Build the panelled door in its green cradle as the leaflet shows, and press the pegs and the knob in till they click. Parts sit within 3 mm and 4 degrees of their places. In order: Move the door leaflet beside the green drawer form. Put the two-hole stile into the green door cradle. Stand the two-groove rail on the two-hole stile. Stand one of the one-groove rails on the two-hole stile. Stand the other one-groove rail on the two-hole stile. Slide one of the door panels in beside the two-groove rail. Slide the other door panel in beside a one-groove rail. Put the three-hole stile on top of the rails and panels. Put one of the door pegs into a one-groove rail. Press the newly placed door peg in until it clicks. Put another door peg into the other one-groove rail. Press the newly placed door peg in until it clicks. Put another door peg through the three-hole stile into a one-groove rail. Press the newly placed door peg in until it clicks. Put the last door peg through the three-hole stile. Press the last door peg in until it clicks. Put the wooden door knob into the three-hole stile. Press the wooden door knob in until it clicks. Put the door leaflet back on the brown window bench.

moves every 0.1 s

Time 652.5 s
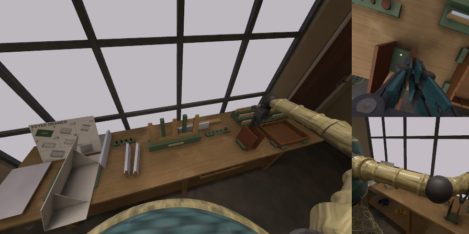C541 R658666416496600500597504525007e670589298 E495541

R499498499
hold
hold
R499491500
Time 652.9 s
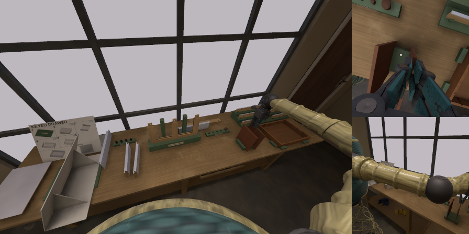C541 R658665416496600500597504525007e670589298 E495541

R499481500
R499471499e502496497
R498464498e502496497
R497455494
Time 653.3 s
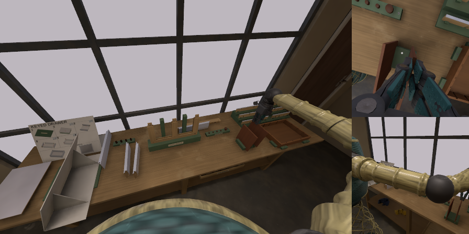C541 R658654416496600500597504526007e670587296 E495541

R495447491
R491444489499501500500
R486444489499503500500
R480446491499507499500
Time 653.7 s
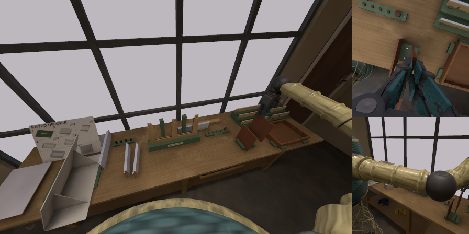C541 R654632412496600500597504523007e671581293 E495541

R475447492499512499500
R469451493500515500500e499493504
R464454494500517500500e498495504
R458458496499520500500
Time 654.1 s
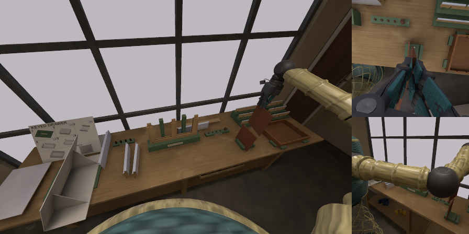C541 R642611409497600501600503503007e670577294 E495541

R454462498499522500500
R451469500499523499500
R450473501499523500500
R448477502500523500500e489497519
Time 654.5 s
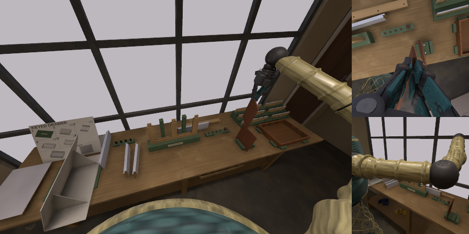C541 R622596408497600501595503469007e666572301 E495541

R449482503500523500500e488495519
R449486504499523500500e486486520
R451488504499523500500e485482520
R450490504500524500500e483479521
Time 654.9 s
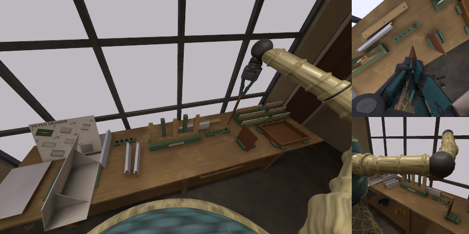C541 R602588410499600501578502438007e664566311 E495541

R449494505500523501500e481481522
R446496506500522500500e479487524
R442497506500522500500e475491528
R440498506500521500500e473493529
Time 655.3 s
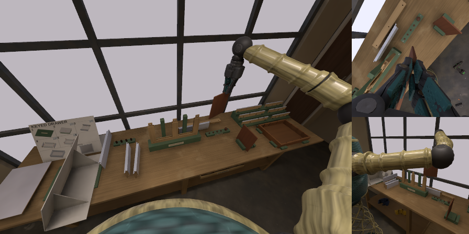C541 R578587412499600502553502415007e653560322 E495541

R441500505500520500500e471493529
R444503505500519500500e470493528
R445506505500516500500e469495527
R445509504500509500500e469499526
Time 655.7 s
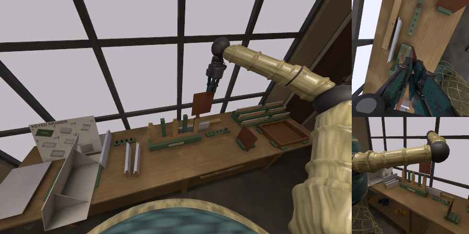C541 R554588415500600502527502404007e640557335 E495541

R445510503e469502525
R452510501
R465509499
R482505498
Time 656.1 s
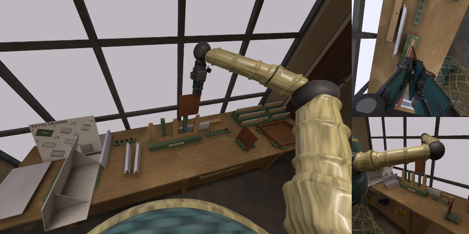C541 R534593416501600502525501403007e629557344 E495541

hold
R500499500
hold
hold
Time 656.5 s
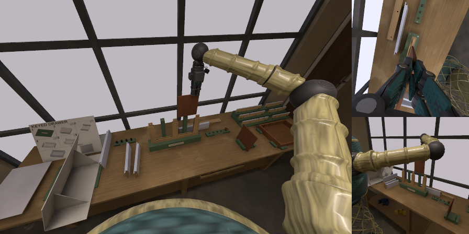C541 R533593416500600502525502403007e627558344 E495541

hold
R500499499
hold
hold
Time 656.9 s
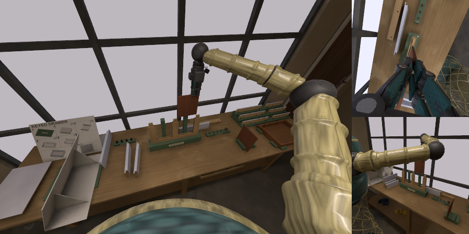C541 R533593416500600502525502403007e628558344 E495541

hold
hold
R499502500
R499505500499500501500
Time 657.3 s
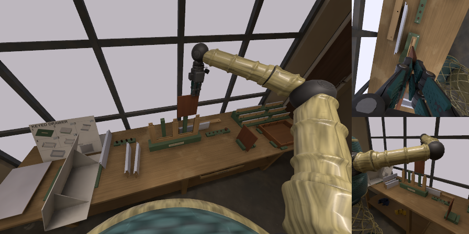C541 R533594416500600502525502403007e628558344 E495541

R499509500
R499511500
R499513500
R499513500
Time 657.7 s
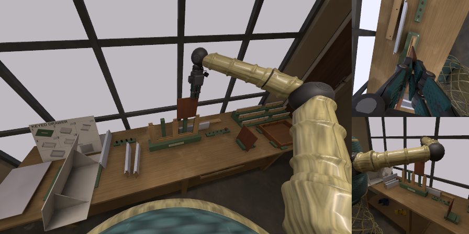C541 R533600416500600501525501403007e628560344 E495541

R499512500
R500511499
R500510499
R499509499
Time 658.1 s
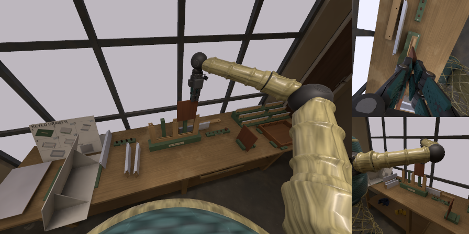C541 R533605416500600501525501403007e628562344 E495541

R499507500
R499506500
hold
R500500499
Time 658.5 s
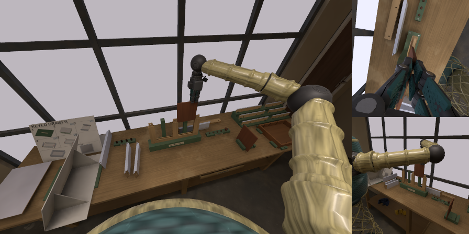C541 R532607416500600501525501403007e629563344 E495541

hold
hold
R499509500e500508501
R499521500e501513501
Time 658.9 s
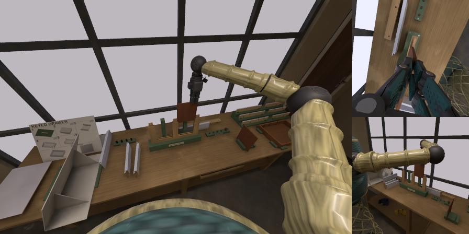C541 R532610416500600501525501403007e629564345 E495541

R500532500e501514501
R500536499e501516501
R499539498500500500500e501518501
R499539499e499517502
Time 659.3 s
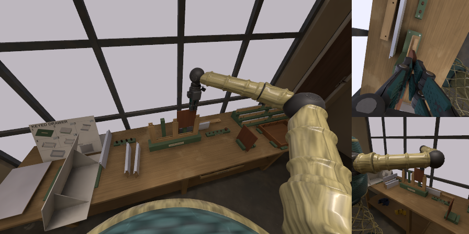C541 R532626416500600501525501403007e629571345 E495541

R499540499e500518501
R499538499500501500500
R500528499
R500519500
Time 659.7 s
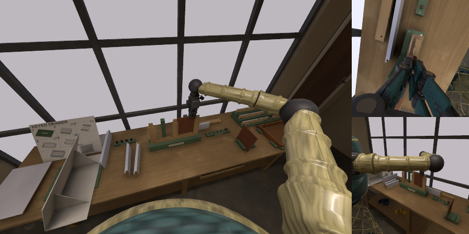C541 R532641416500600501524501403007e629578345 E495541

R499512499
R499510499
R499509500
R500507500499500500500
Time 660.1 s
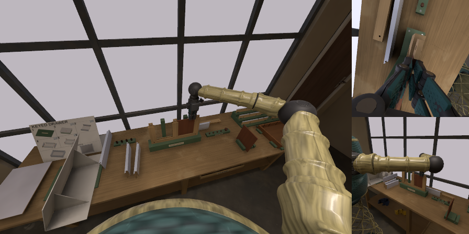C541 R532646416500600501525501403007e629580345 E495541

hold
hold
hold
hold
R499500500500500500510
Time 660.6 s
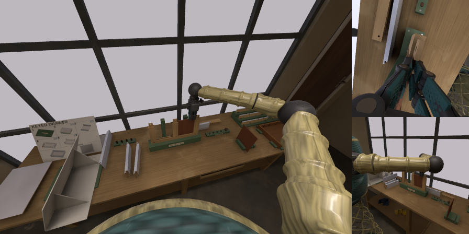C541 R532646416500600500524500403007e629580345 E495541

R499500500500500500509
hold
hold
R500492500
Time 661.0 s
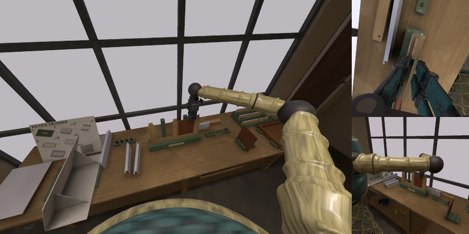C541 R532646416501600500524500403016e629580345 E495541

R500478500
R509467499500497500500e506488496
R524466497500491500500e518488487
R541473496500485500503e528490479
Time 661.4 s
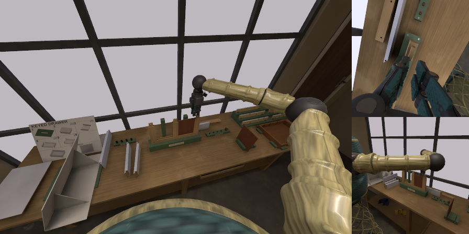C541 R540632415500600501533501406017e633574343 E495541

R552484494500481500500e534495473
R557493493500479501505e538500468
R557498492500478501500e536502467
R556500492500479500505e533502467
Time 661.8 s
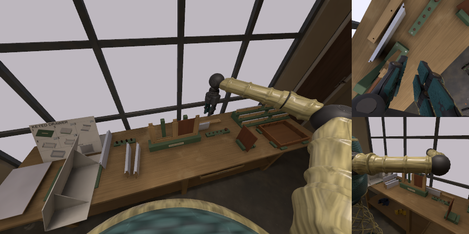C541 R564630412499600501561501421027e648574329 E495541

R557503491500479500500e532504465
R557503492500479500504e530502465
R557506491500479500500e527504466
R556506491500479500504e525503466
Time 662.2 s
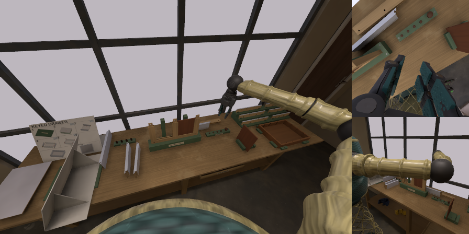C541 R589632409498600501583502444036e661575314 E495541

R556508491500478500500e522505468
R556508492500478500505
R556510492500479500500
R555511492500478500505
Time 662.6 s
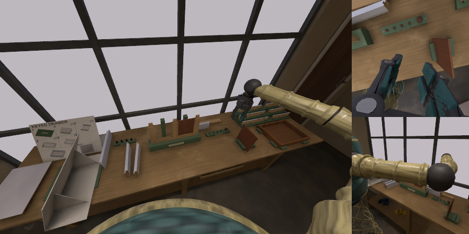C541 R614636405498600501596503473046e671577300 E495541

R555512492500477500500
R555514493500477500500
R554516494501476500500e511506477
R547517496501477500500e507506483
